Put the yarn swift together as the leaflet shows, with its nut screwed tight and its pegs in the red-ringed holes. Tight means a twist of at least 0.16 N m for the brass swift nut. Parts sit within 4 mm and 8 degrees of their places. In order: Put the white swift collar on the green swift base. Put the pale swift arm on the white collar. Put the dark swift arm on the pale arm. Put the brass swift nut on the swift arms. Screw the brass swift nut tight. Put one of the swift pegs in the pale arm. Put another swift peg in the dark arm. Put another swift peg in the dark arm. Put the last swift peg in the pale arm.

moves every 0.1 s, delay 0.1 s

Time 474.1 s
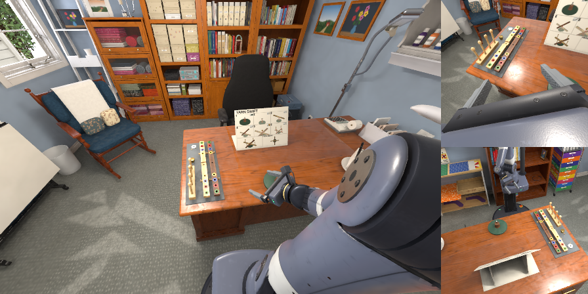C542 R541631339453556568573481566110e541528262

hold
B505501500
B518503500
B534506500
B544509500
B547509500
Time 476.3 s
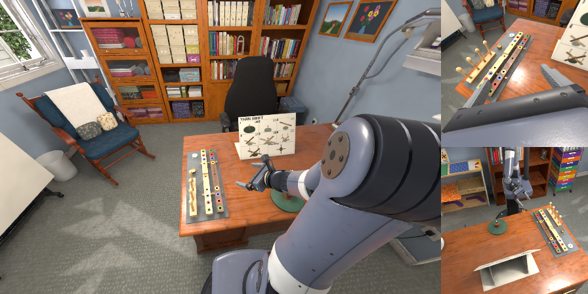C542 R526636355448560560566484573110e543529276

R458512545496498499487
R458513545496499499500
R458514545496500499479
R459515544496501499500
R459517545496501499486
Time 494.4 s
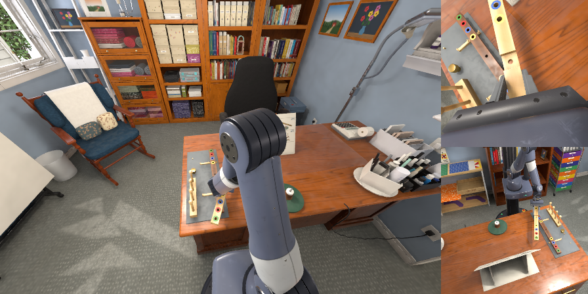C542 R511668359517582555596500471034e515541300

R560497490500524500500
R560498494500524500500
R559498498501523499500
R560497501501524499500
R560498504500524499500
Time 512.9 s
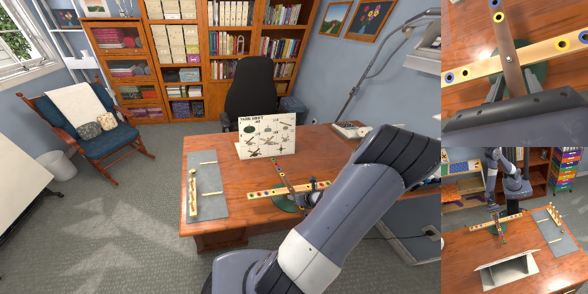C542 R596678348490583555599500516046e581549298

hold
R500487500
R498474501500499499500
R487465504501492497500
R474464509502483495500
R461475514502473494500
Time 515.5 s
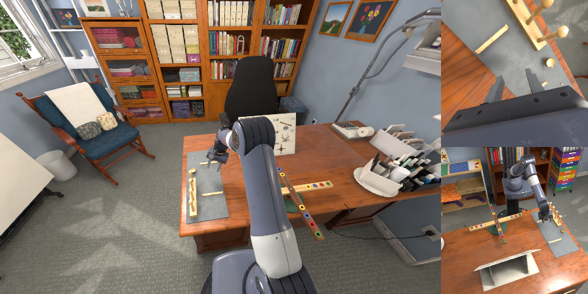C542 R488668386476597490404478515049e519561326

R446518522510467490500
R453522520509471491500
R462523517507476492500
R476518511505484494500
R486512506503491497500
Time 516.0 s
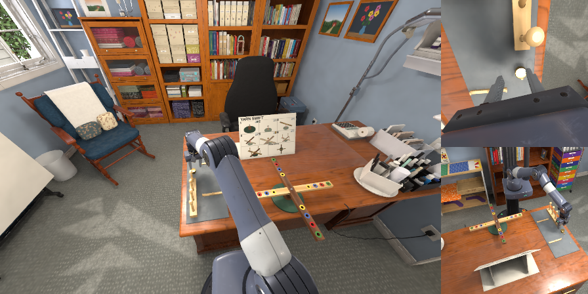C542 R462678398498600496409496459049e499583331

R495505502502496499500
R499501500
hold
hold
hold
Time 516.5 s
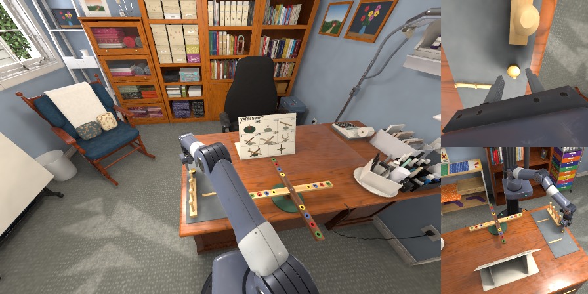C542 R458682400501600500413501450049e495588332

hold
hold
R502499499
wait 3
R501507499
R502515499500501500497
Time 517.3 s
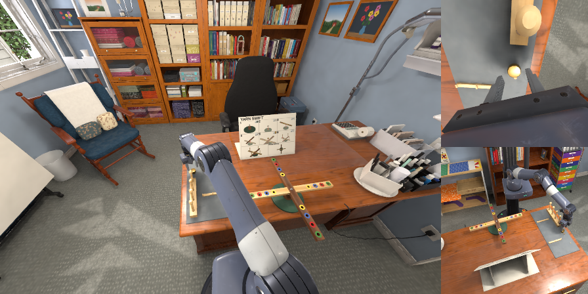C542 R458682400501600500413501451049e495588332

R502518500500501500497
R501515500
R501510499
R501505499
hold
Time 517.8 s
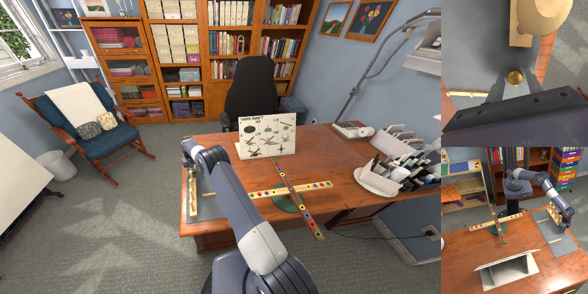C542 R458690400501600499413501451046e495593333

hold
R500499499500500500460
R500499499500500500460
R501499499500500500460
hold
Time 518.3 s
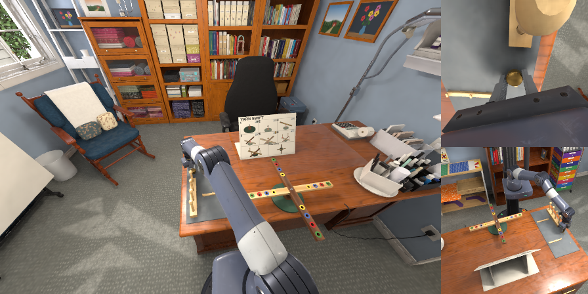C542 R458690400501600499413501451033e494593333

hold
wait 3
R501488499
R502475499501498501500
R510462496501489501500
R521456493501478500500
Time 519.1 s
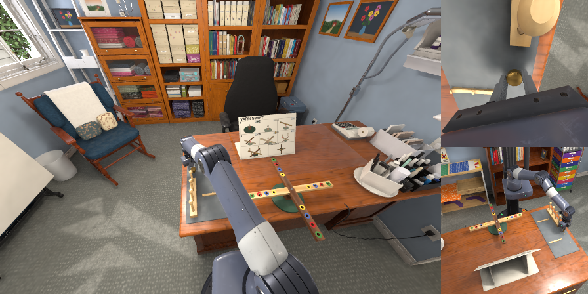C542 R459686399501600500413501450033e495590332

R538463487499474500500
R553475481497473499500
R561485479496473498500
R561489479496474498500
R561491478496475499500
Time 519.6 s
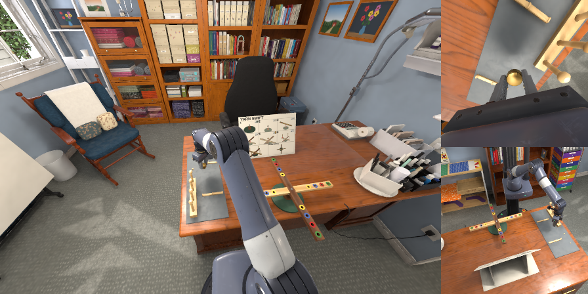C542 R480670392501600497445498417033e508567326

R563490478496475501500
R563490478497475501500
R562491479498476501500
R562492479499477502500
R562492479499478502500
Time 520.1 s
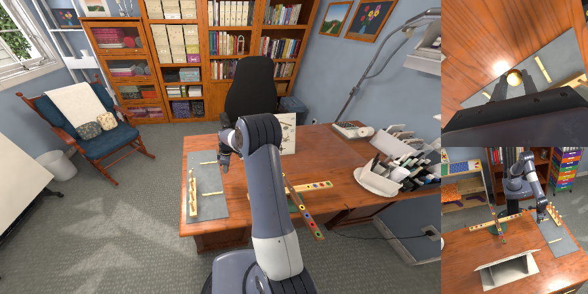C542 R512665381502600492488492401033e524553320

R561494480500479502500
R561495480500480502500
R562497479501480502500
R562498479502480502500
R561499480502481501500
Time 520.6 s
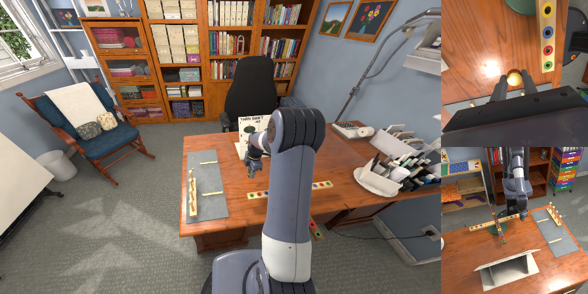C542 R545662369499600492527493404033e541546312

R563500480502481500500
R562502480502481500500
R560503481503482500500
R553504483503484499500
R544503486502487499500
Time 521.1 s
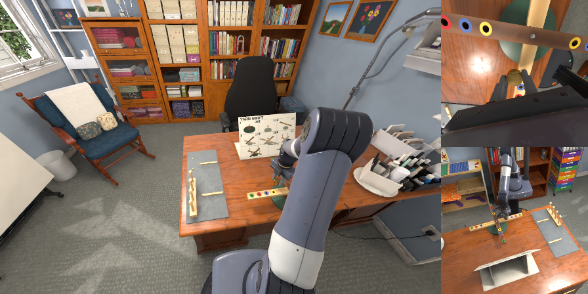C542 R578663358498600496559498419033e557544306

R531502490501491499500
R519501494501494499500
R508500497501497499500
hold
R500499500
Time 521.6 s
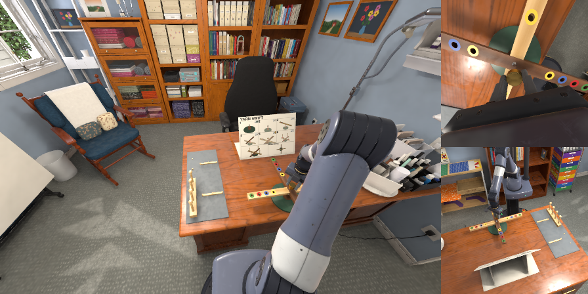C542 R592665353499600499571499430033e563544304

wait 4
R499500500
hold
hold
hold
R506501502
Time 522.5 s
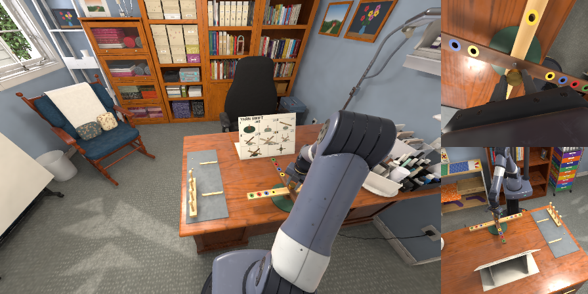C542 R592665354500600499571499430033e563544304

R511504505
R508506503
R503505501
R500505500
R499505499
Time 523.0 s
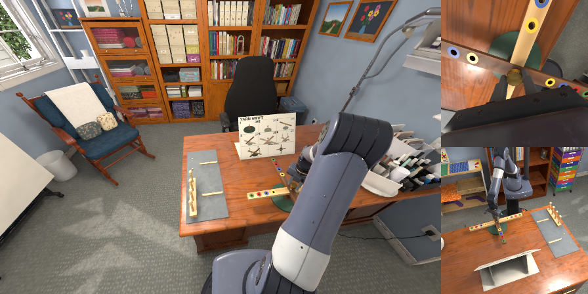C542 R595668355500600499571499430033e566547306

R499503499
hold
hold
R500499499500523500500
R500499499500546500500
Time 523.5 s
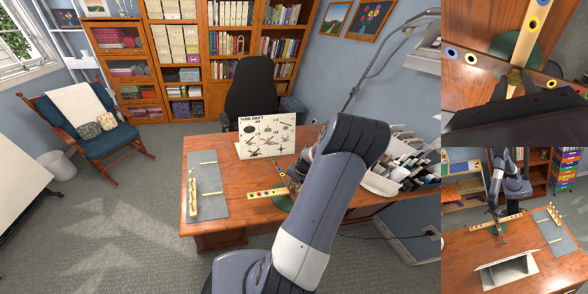C542 R595669355500600499568500426033e566547307

R500500499500553500500
R500500499500554500500
R499500499500556500500
R499500499500555500500
R499500499500555500500
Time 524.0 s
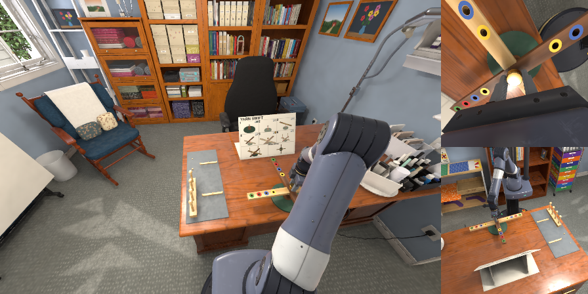C542 R595669355500600499474499403033e566547307

R499500499500556500500
R499500499500555501500
R499501499500555501500
R499501499500555500500
R499501499500555501500
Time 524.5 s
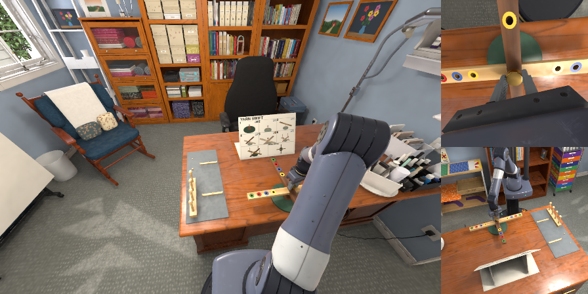C542 R595669355500600499404500473033e566547307

R499501499500555501500
R499501499500555500500
R499501499500555501500
R499501499500556501500
R499501499500555500500
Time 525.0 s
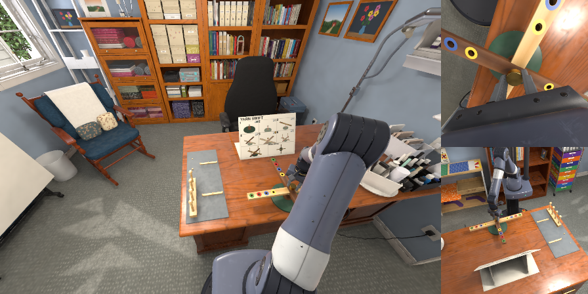C542 R595669355500600499428501569033e566547307

R499501499500555500500
R499501499501556501500
R499501499501555501500
R499501499501554500500
R499501499501555500500
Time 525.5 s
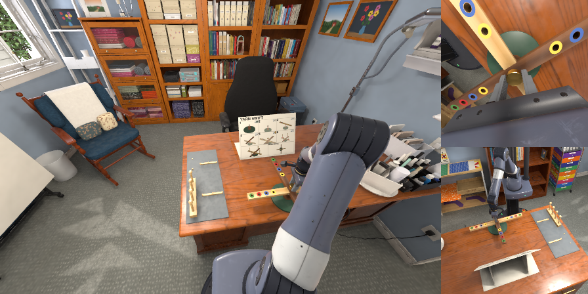C542 R595669355500600498523502597033e566548307

R499501499501555500500
R499501499501555500500
R499501499501555500500
R499501499501555500500
R499501499500555500500
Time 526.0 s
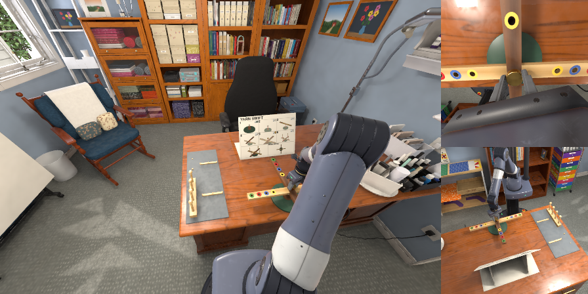C542 R595669355500600499595501531033e566548307

R499501499500551500500
R499501499500532500500
R499500499500512500500
hold
hold
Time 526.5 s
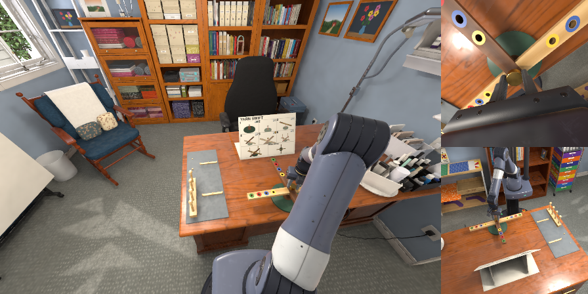C542 R595669355500600499596500471033e566548307

R499501499500500500510
R499501499500500500509
hold
hold
R500499499500496500500
